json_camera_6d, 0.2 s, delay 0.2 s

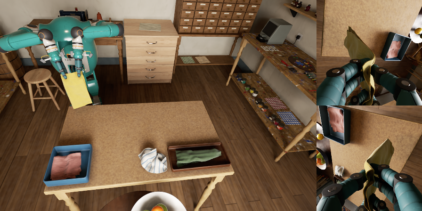R -553 -174 1104, 28 89 36, -37 -24 90, 0, tips 0 -7 146, 12 6 148, -12 5 147. L -481 -189 1128, -6 97 24, 38 24 -89, 0, tips 0 7 146, 12 -4 147, -12 -5 148. Base. Camera 1000, 7 -72 -69
{"right": {"position": [-0.553, -0.174, 1.104], "rotation": [-0.887, 0.380, -0.262, -0.369, -0.243, 0.897], "gripper": 0.000, "thumb": [0.000, -0.007, 0.146], "index": [0.012, 0.006, 0.148], "middle": [-0.012, 0.005, 0.147]}, "left": {"position": [-0.481, -0.189, 1.128], "rotation": [0.924, -0.033, 0.381, 0.378, 0.242, -0.894], "gripper": 0.000, "thumb": [0.000, 0.007, 0.146], "index": [0.012, -0.004, 0.147], "middle": [-0.012, -0.005, 0.148]}, "base": [0.000, 0.000, 0.000]}

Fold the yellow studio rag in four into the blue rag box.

{"right": {"position": [-0.554, -0.173, 1.104], "rotation": [-0.888, 0.378, -0.262, -0.368, -0.243, 0.897], "gripper": 0.000, "thumb": [0.000, 0.017, 0.133], "index": [0.012, -0.014, 0.138], "middle": [-0.012, -0.012, 0.138]}, "left": {"position": [-0.479, -0.188, 1.129], "rotation": [0.923, -0.037, 0.383, 0.380, 0.241, -0.893], "gripper": 0.000, "thumb": [0.000, -0.017, 0.133], "index": [0.012, 0.015, 0.138], "middle": [-0.012, 0.014, 0.138]}, "base": [0.022, -0.056, 0.074]}
